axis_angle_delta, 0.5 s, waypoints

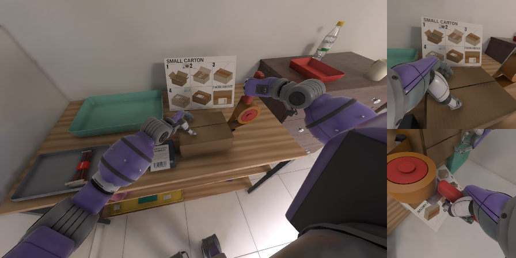R 520 -445 271, 84 -49 -22, 46 87 -21, 0, tips 43 67 104, 19 37 84, 5 33 72, -9 29 68. L 510 -172 123, -7 -65 -76, -98 19 -7, 73, tips 14 -3 124, 24 -90 125, 6 -91 125, -10 -40 66. Base. Head -22 50. Camera 142 -29 566, 60 -24 -77, -37 -93 0

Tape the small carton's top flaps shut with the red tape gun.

right position: 0.5 2.3 0.3; rotation: 0.96 0.27 -0.08 1.5; thumb: -0.2 0.3 -0.2; index: -0.1 -0.2 -0.3; middle: -0.1 0.1 -0.3; ring: 0.0 0.1 -0.3
left position: 0.0 0.3 -0.7; rotation: 0.93 0.31 -0.18 0.7; gripper: 7.9; thumb: -0.8 0.4 -0.1; index: 0.0 0.0 0.0; middle: -0.1 -0.3 0.0; ring: 0.0 0.0 0.0
base: 0.0 0.0 0.0
